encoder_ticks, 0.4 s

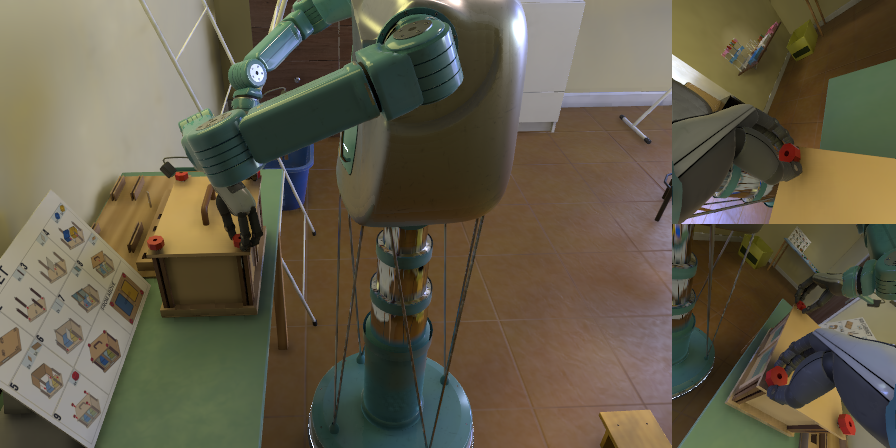R joints 55 58 -84 113 84 -42 -38, 344 -168 933, 0 0 -100, 12 99 0, 24, tips 15 27 124, 24 66 126, 6 64 125. L joints 72 10 -101 81 90 -106 -149, 345 101 932, 0 0 -100, 70 -71 0, 25, tips 16 -25 124, 24 -65 126, 7 -65 126. Torso joints 428. Base. Camera 185 1014 1597, -3 -82 -57, -100 4 -1
2674,2711,1093,3330,3001,1566,1613,24,15,27,124,24,66,126,6,64,125,2866,2162,902,2973,3069,845,348,25,16,-25,124,24,-65,126,7,-65,126,428,0,0,2048

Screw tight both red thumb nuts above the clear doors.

2683,2698,1093,3308,3058,1541,1524,30,15,24,124,24,69,125,6,67,125,2857,2173,924,2956,3090,852,394,30,16,-23,125,24,-68,126,6,-68,126,428,0,0,2048
